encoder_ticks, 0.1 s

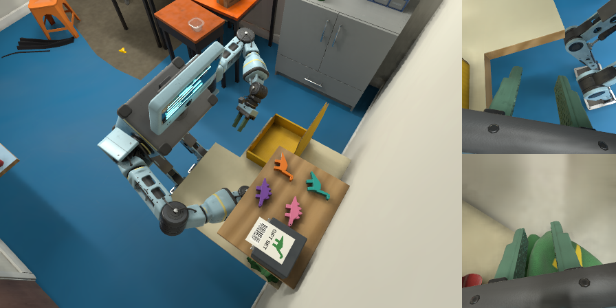R joints 130 18 -115 88 3 -66 -118, 754 -78 849, 99 1 -14, 11 -63 77, 29. L joints 120 97 -97 143 -52 51 -94, 298 219 815, -5 -80 -60, -88 32 -35, 40. Torso joints 255. Base. Camera 742 -372 1936, -30 35 -89, 80 60 -3
3526,2252,735,3046,2083,1293,706,29,3419,3151,943,3677,1460,2628,984,40,255,0,0,2048

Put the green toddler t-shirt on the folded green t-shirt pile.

3527,2231,742,3034,2095,1286,698,32,3419,3151,943,3677,1460,2628,984,40,255,0,0,2048
